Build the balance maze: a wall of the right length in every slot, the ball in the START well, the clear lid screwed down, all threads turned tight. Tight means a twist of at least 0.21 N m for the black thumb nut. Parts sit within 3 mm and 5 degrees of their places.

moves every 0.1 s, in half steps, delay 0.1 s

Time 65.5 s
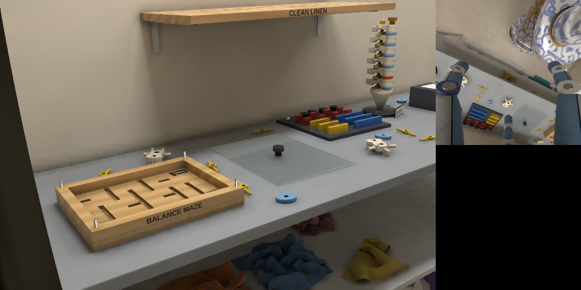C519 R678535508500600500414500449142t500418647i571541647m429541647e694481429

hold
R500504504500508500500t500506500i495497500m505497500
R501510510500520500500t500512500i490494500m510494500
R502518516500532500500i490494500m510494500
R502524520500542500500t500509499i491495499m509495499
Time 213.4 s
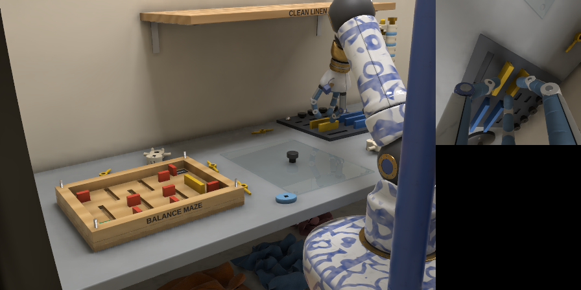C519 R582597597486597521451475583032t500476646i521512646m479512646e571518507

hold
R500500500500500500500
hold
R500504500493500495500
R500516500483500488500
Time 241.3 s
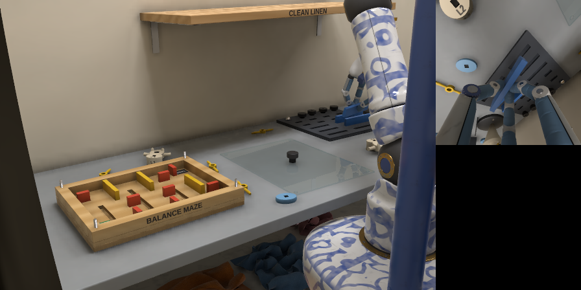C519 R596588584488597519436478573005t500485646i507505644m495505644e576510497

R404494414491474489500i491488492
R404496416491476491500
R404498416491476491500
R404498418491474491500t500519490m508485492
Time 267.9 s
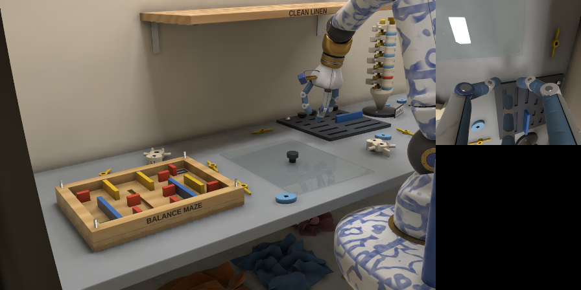C519 R577590583482595526494473596033t500476646i521513647m479512647e590502488

R584506603520472500500
R580508604520472498500
R574512600518470496500
R567516597515470492500
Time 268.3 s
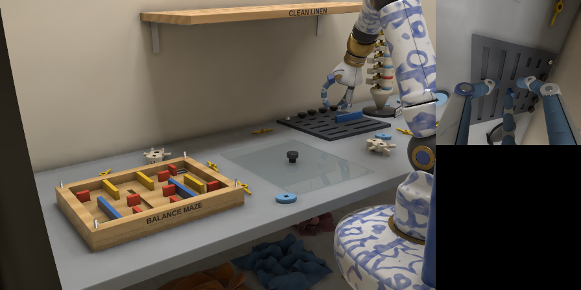C519 R592591602478592532476463590033t500476646i521513647m479512647e591509506

R556516588507474487500
R543516576500478486500
R531516561496480486500e502554568
R523512546495484489500
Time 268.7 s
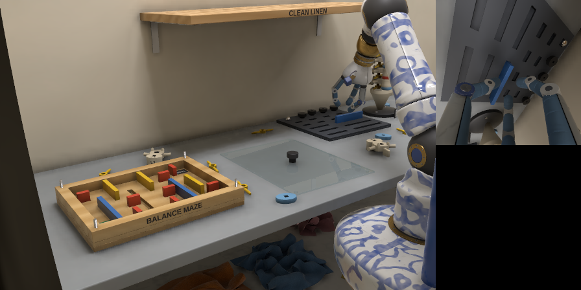C519 R603595619481594528456466583033t500476646i521513647m479512647e593521524

R511508525497492492500
hold
hold
hold
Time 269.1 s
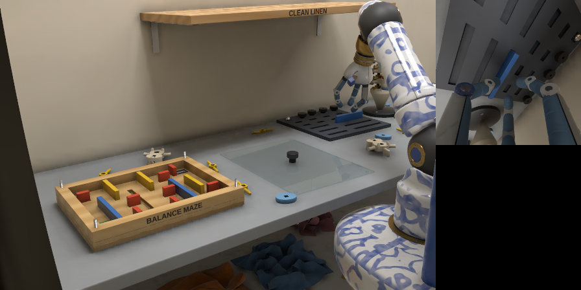C519 R605596622484595526452469582033t500476646i521513647m479512647e593524528

hold
hold
R498500500
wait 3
R500510500489500493500
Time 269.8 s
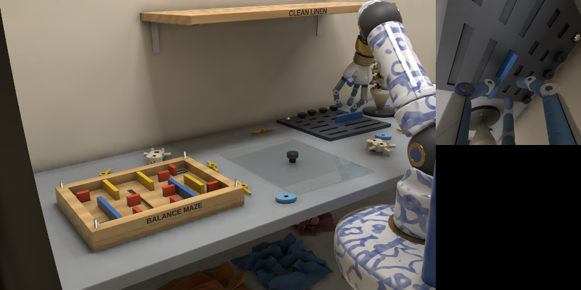C519 R604596622484595527452469582033t500476646i521513647m479512647e593524528

R500518500479500488500
R498524504476500485500
R500524502476500485500t500503500i498498500m502499500
R500524502476500487500t500505500i496497500m504497500
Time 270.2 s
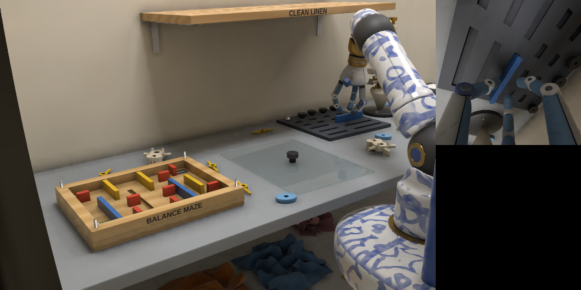C519 R605601622495600508450491586031t500477646i520512647m480512647e592535536

R500520502479500488500
R500512502487500491500t500505500i496497500m504497500
Rt500505500i496498500m504498500
Rt500505500i496498500m504498500
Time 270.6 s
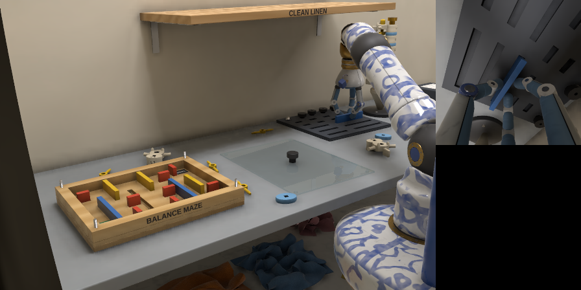C519 R605603622500600500450500586020t500482647i516509647m484509647e593543541

Rt500505500i495498500m504498500
Rt500500499i495497500m505497500
Rt500499500i500499500m505497500
Rm505497499
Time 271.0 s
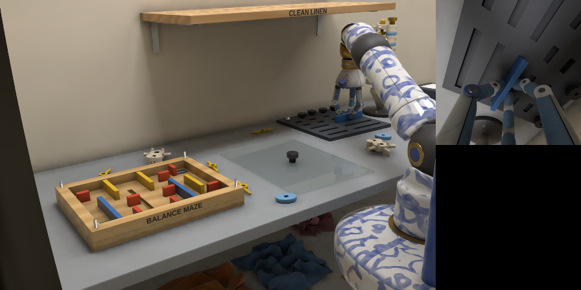C519 R605603622500600500450500586014t500483647i512508647m488507647e593543541

Rm506496499
hold
Rt500502499i499500499m501499499
R500496498t500509496i491495495m507495495
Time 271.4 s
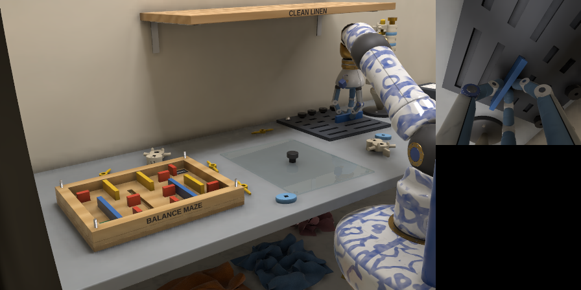C519 R605603622500600500450500586013t500482647i514508647m491506647e593543541

R500480498t500515492i483491490m515490489
R500464500500500502500t500518490i479488487m520487485
R504472500503500510500t500518491i485489490m517487487
R506488499506500517500i488490492m515487488
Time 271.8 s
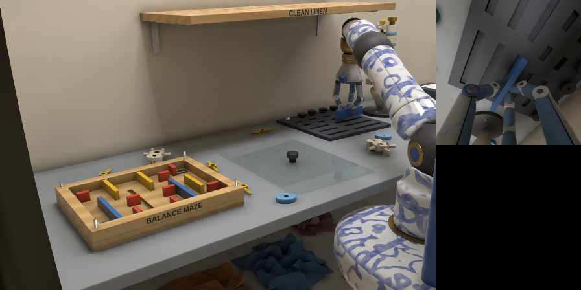C519 R605598622495600502450496586004t500485646i506506644m495506645e595541541

R510494497507500525500m515486488
R512494497510500533500
R514484496512500539500
R513474494512500539500i489489492m514485488
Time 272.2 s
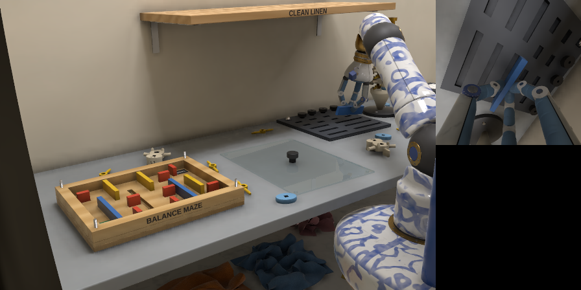C519 R606596621474596508452480586004t500485646i506506644m495506645e602535538

R511468493512500535500
R507466489512500531500
R492468467515502523500
R473472441516504514500e478422426
